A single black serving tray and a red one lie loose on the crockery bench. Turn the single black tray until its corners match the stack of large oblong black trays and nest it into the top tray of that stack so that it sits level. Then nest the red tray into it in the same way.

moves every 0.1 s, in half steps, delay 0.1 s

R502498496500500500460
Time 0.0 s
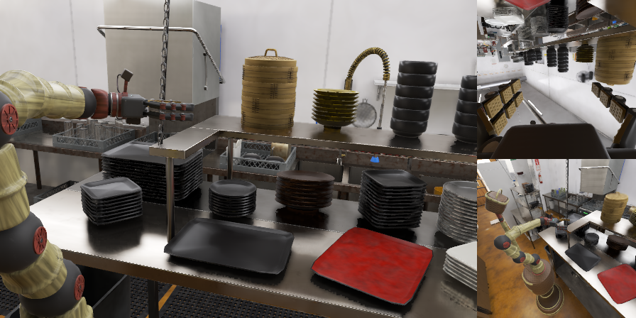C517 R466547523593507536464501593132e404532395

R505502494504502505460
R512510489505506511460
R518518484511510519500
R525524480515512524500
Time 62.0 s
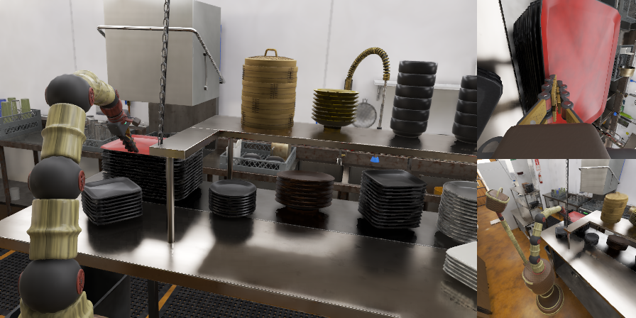C517 R396609639516582555523442578000e396537496

R502502496
R503502498
R503502498
R503504498
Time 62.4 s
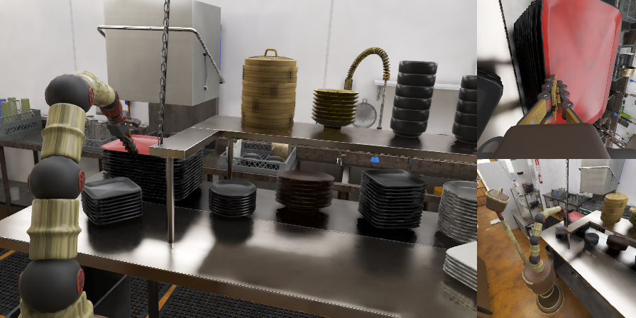C517 R396609639516582555523442578000e396537496

R503496498
hold
hold
hold
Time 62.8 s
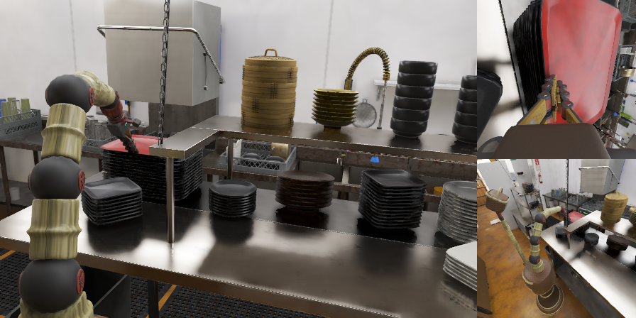C517 R396610639516582555523442578000e396537497

R501496494
hold
hold
R504496495
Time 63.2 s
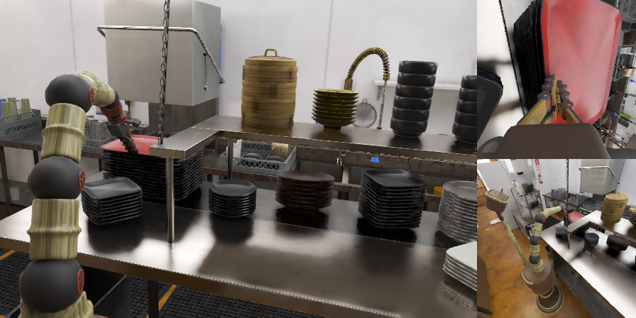C517 R396609639516582555523442578000e396537496

R504498492
R505498489
R505496489
R503496490
R503498490
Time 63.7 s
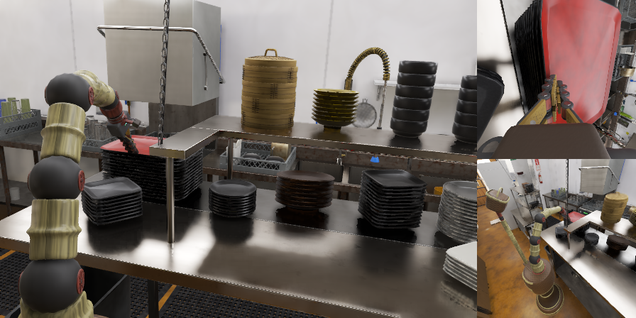C517 R396609638516582555523442578000e396536495

R505498489
R505498489
R505498489
R503498488
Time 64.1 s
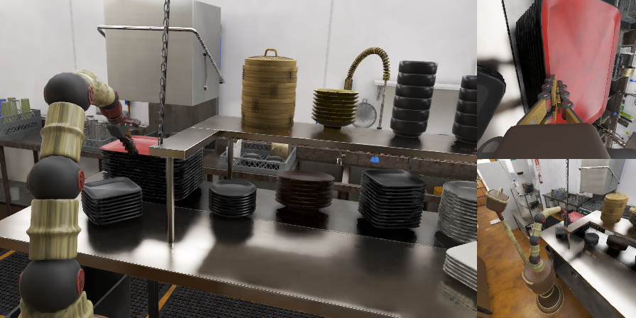C517 R397609637516581556523442578000e397536494

R503498488
R503498488
R505500489
R505500489
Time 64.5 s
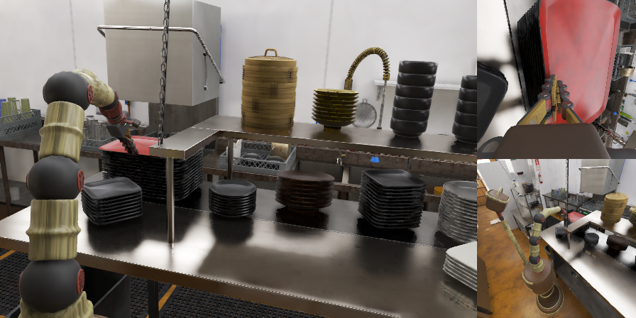C517 R397609635516581556523442578000e397535493

R502496496500500500500
R503498498
hold
hold
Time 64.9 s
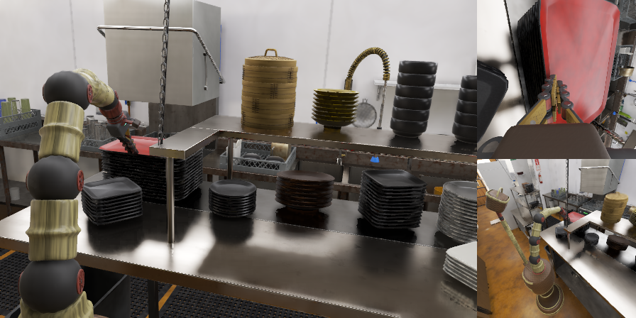C517 R397609635516581556522442578000e397535492

hold
hold
R502490499497502502500
R503476498497502502510
R505450486
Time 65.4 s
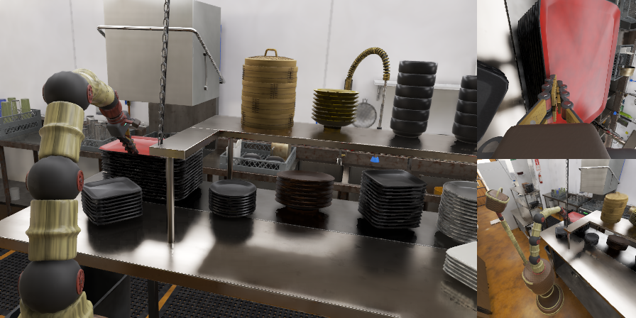C517 R397609635516582555523443579000e397535493

R505430466498500501522
R504416440
R503420423500500500528
R502436424
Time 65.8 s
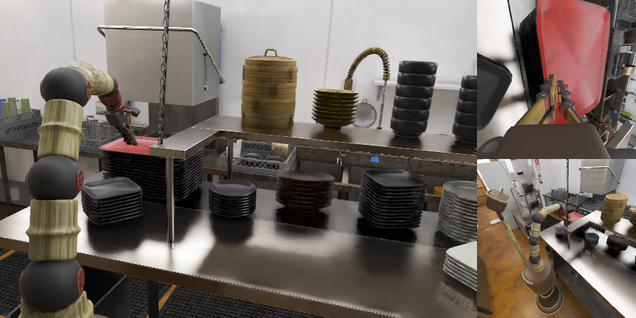C517 R397597629516583554524444579006e398531486

R502456439
R502480466
R503494490
hold
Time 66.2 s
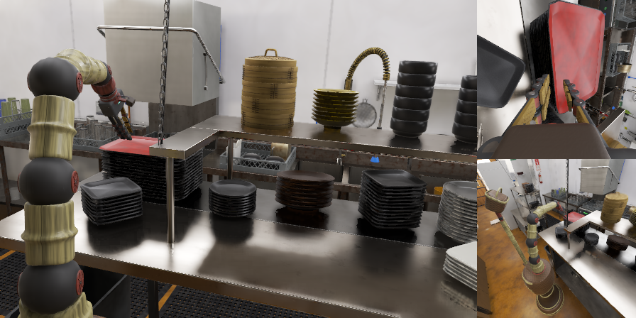C517 R397586616516582555523443579028e398526475

hold
R487496517504500499500
R472496536509500499500
R463502547510500497500
